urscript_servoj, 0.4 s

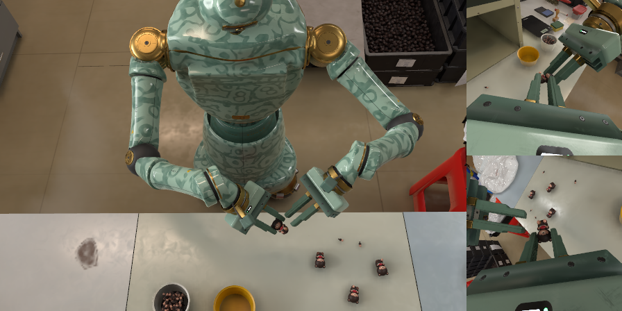R joints 85 6 -48 85 -138 95 -11, 606 94 929, 16 69 -70, 75 -55 -37, 26. L joints 75 46 -37 111 -119 79 -32, 604 135 964, 43 -71 -55, -86 -51 -2, 15. Torso joints 158. Camera 959 45 1908, -49 -5 -87, -2 100 -5
servoj([1.4813, 0.1084, -0.8339, 1.4815, -2.4159, 1.6585, -0.1974]) # right
rq_move(194) # right
servoj([1.3041, 0.7999, -0.6376, 1.9389, -2.0722, 1.3825, -0.5536]) # left
rq_move(220) # left
set_torso([0.158])

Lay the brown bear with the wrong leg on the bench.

rq_move(255) # right
servoj([1.3666, 0.7365, -0.7067, 1.8388, -2.0816, 1.4206, -0.6070]) # left
